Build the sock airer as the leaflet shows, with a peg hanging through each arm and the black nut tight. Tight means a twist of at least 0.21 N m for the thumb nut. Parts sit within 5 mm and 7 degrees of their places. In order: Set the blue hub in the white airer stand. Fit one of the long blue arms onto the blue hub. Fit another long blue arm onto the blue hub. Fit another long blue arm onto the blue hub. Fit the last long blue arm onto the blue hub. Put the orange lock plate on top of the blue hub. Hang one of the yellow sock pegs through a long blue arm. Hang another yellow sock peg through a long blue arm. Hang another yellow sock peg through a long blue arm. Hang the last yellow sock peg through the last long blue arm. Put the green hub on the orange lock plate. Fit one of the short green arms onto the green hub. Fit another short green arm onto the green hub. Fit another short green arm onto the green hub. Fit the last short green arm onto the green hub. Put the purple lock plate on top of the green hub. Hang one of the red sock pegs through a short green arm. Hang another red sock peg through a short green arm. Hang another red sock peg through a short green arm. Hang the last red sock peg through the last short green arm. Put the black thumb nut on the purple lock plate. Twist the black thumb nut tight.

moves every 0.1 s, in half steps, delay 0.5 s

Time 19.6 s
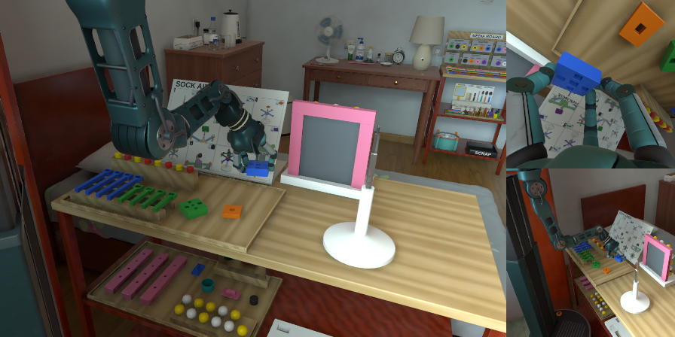C525 R502609492507590542401500515041t500437654i510506654m490506653e455558409

R567422464500526500500
R567424464500526497500
R568426462500526497500
R569428457501526499500
R571432453501526499500
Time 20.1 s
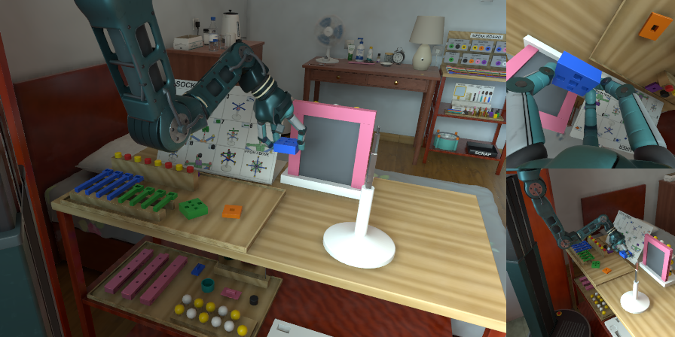C525 R520588483518591538409501541041t500437654i510506654m490506653e462556415

R573438449501526499500
R576446447501524499500
R576462444501520499500
R571478445501514499500
R558492454501508499500
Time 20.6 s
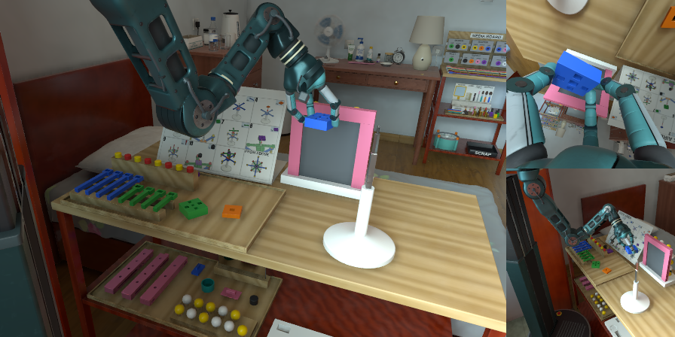C525 R537569474527590534420501560041t500437654i510506654m490506653e473551422

R543500464501506499500
R527504476
R515502487
hold
R503500500
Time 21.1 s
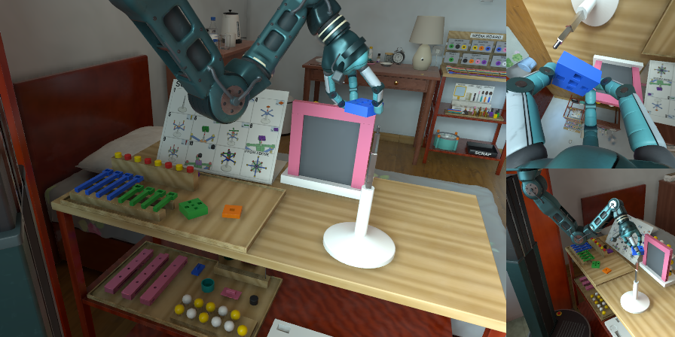C525 R559555458534589529435500576041t500437654i510506654m490506653e487545423

hold
hold
hold
R496500496500482500500
R493500493499464501500
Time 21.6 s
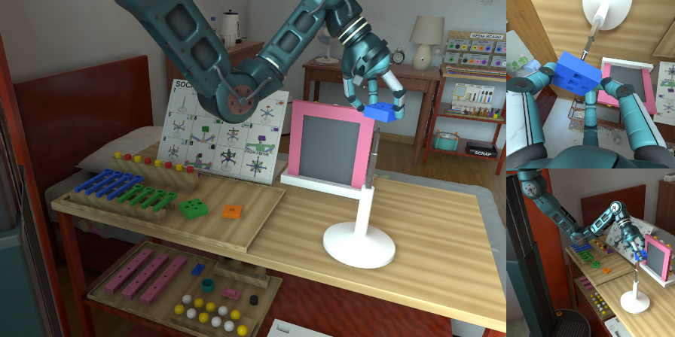C525 R566555452535589529437500578041t500437654i510506654m490506653e491544420

R491500490500452503500
R492500488500444503500
R492500488500440503500
R491500490500442503500
R492498491501450501500
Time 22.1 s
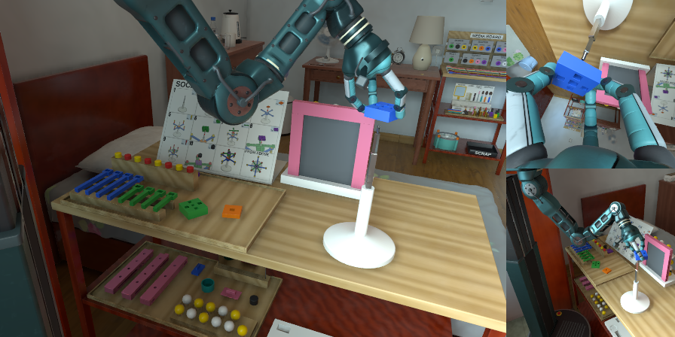C525 R566556452534589530433500574041t500437654i510506654m490506653e491544419

R495498494501460501500
R496500496500472500500
R497500497500484500500
R499500499501492501500
hold
